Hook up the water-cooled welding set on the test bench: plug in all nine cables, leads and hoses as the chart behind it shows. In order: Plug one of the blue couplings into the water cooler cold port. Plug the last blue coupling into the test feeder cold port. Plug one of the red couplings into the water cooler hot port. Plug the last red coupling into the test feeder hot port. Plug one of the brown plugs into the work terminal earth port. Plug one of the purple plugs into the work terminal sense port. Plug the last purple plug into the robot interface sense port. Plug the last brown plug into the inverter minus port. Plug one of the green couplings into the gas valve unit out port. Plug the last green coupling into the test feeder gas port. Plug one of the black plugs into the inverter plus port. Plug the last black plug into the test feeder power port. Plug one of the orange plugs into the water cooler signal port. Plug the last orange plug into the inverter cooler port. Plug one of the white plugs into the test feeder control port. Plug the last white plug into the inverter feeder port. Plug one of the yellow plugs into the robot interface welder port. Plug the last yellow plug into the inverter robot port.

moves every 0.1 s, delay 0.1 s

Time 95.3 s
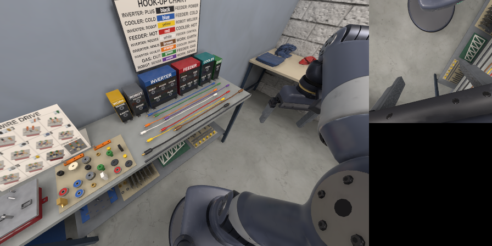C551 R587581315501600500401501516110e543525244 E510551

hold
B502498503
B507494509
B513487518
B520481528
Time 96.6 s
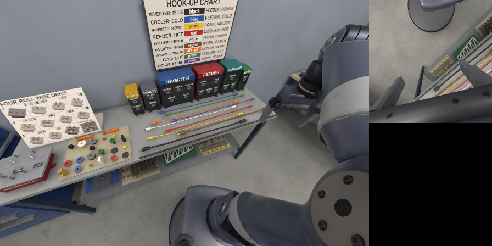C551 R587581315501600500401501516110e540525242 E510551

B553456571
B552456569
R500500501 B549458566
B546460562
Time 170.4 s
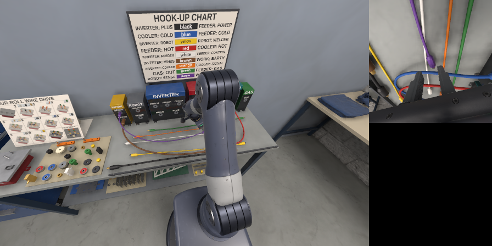C548 R536661383539591516461500592030e526545318 E492548

R520523508498499506500
R518529507498499505500
R510526503499500503500
R503519501
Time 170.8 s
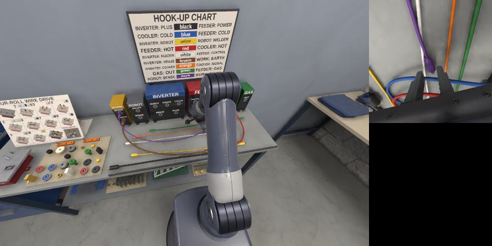C548 R541670386533593514460500592027e530550324 E492548

R501512500
R502507500
R504504500
R504501500
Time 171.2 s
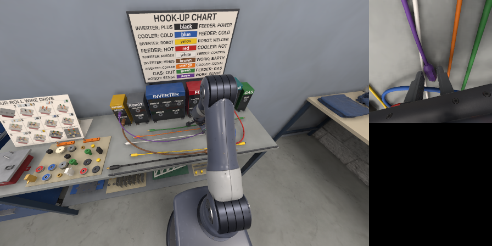C548 R543676387533593514460500592027e530553328 E492548

hold
hold
R500500499500500500473
hold
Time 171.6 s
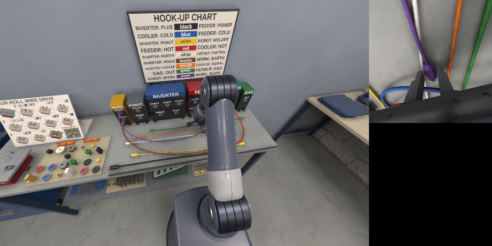C548 R543676387533593514460500592027e531554328 E492548

hold
hold
hold
hold
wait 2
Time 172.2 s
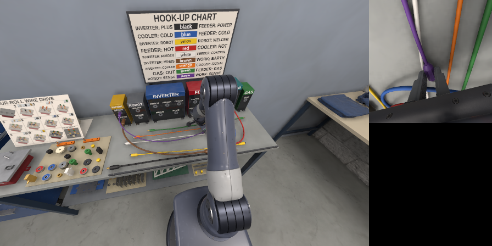C548 R543676387533593514460500592018e531554328 E492548

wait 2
R487493495500499500500
R474483491501496500500
R467469493501491501500
R467459497500487501500
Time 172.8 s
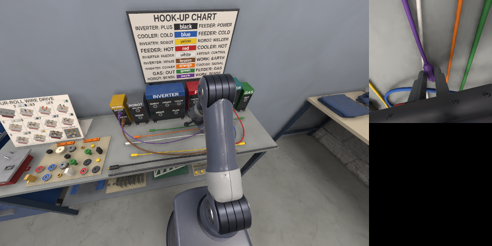C548 R537673385533593516458500591018e528551325 E492548

R467454500500485501500
R467454501500485502500
R464457500500486502500
R460461500501486501500
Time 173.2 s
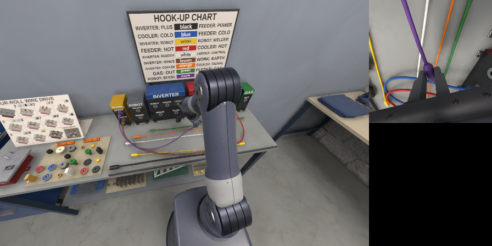C548 R523654385527594522440499580018e525542313 E492548

R455469499501485501500
R452478499500484502500
R449489499500482502500
R449498499501482502500
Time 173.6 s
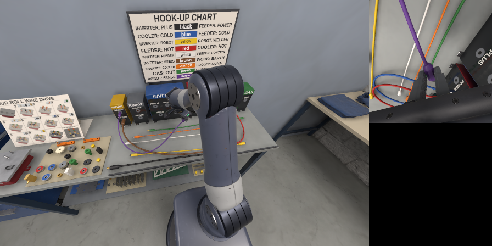C548 R503640384520594528423497564018e521538305 E492548

R447504498501483502500
R445507498501484502500
R444508498501484502500
R444509497500484502500
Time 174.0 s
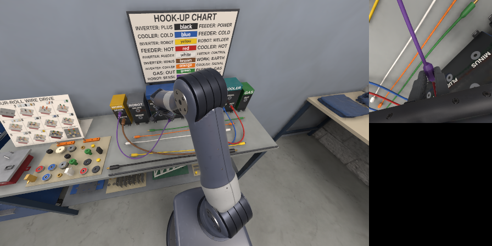C548 R480641384510594533409495542018e512540305 E492548

R446509498500484502500
R448509499501483502500
R451509500501483502500
R455511502501483502500
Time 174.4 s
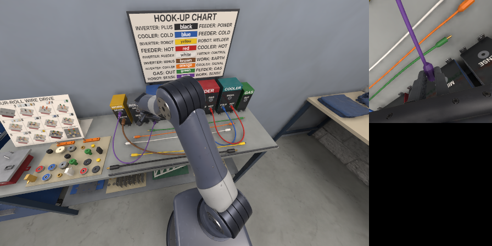C548 R455646383500594535402493518018e502546308 E492548

R456517508501485502500
R456523515500488502500
R462528521500488502500
R470529525501486502500
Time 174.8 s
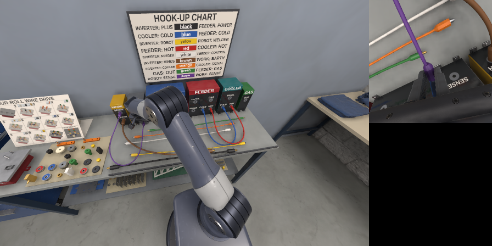C548 R435653386490593534400491496018e492557313 E492548

R481521526501490502500
R489511523
R496503513
hold
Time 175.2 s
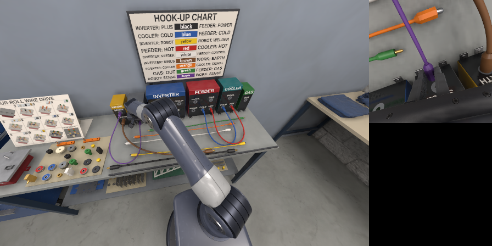C548 R425663397484593533402490482018e486572321 E492548

hold
hold
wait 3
R502498500
hold
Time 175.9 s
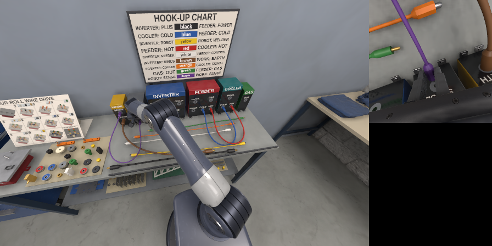C548 R425663398484593533402489482018e486573322 E492548

hold
hold
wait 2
R499499503
R498499507
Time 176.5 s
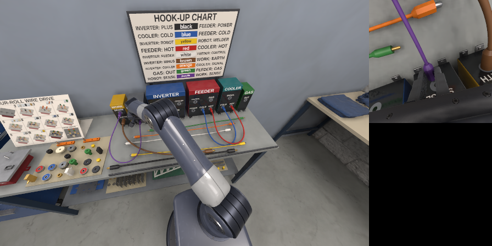C548 R425663398484593533402489482018e486573322 E492548

R499500509
R500499509
R500499509
R499498508
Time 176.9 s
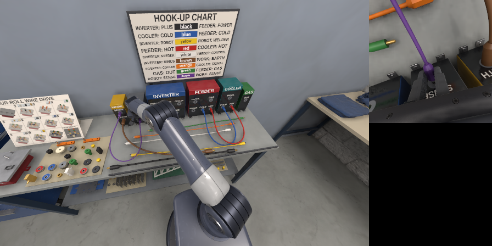C548 R424663402484593533402489482018e485576324 E492548

R499499508
R499499510
R499499510
R499499511
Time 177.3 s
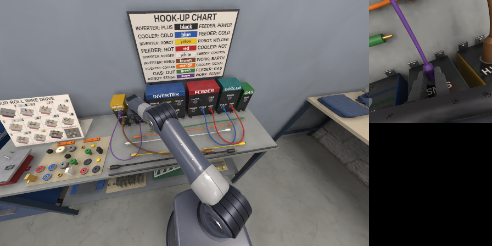C548 R423663405485594532402490483018e485580327 E492548

R499499510502499501500
hold
hold
hold
R500498502
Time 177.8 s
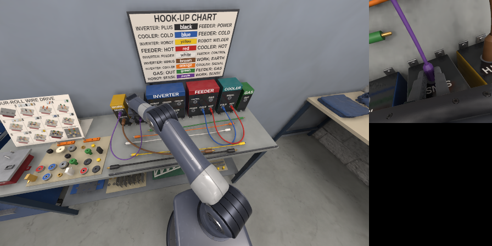C548 R423663407485594531402490482018e484582328 E492548

R501498498
R502498497
hold
hold
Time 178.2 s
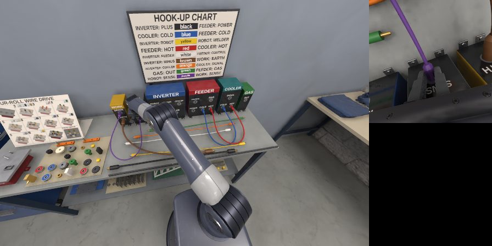C548 R423663405483593533402489481018e485580326 E492548

R502498498500501500510
R502498498500501500509
hold
hold
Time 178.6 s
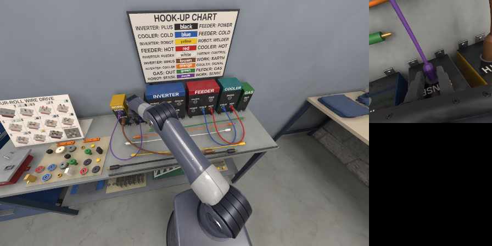C548 R423663405484593533402489482027e485579326 E492548

R502496497500500500503
R507481487
R513464478
R521461477500506499500
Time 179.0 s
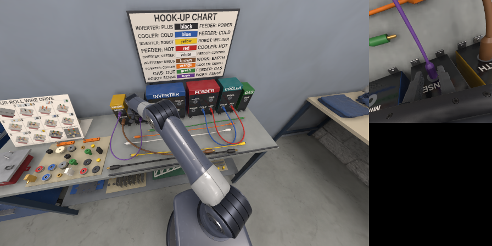C548 R425658402484593533402489482030e486575324 E492548

R528469481500512498500
R535474482500514498500
R541476480500514499500
R544484480499514499500
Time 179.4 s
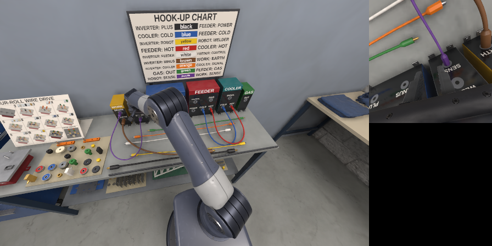C548 R438644393491593536400491498030e493558315 E492548

R542492481499514498500
R535498485500515498500
R529501487500517498500
R535504484499518498500
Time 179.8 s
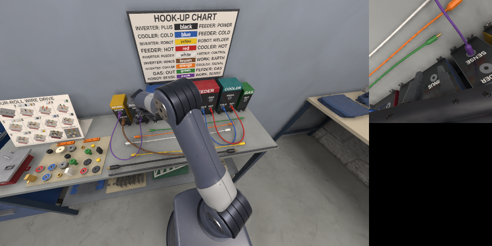C548 R454642386501593537402493520030e501548309 E492548

R544505479499519498500
R549506477500519498500
R548506477500518498503
R548506477500518498500
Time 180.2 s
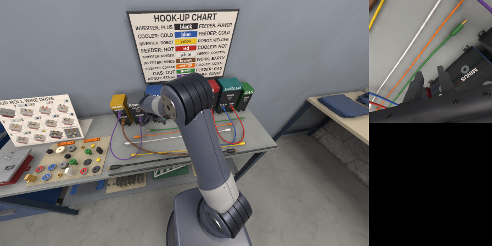C548 R472644378513593534412495547030e507542304 E492548

R549506477500518498500
R549506476500518498500
R548506476499518498500
R547506477499518498500
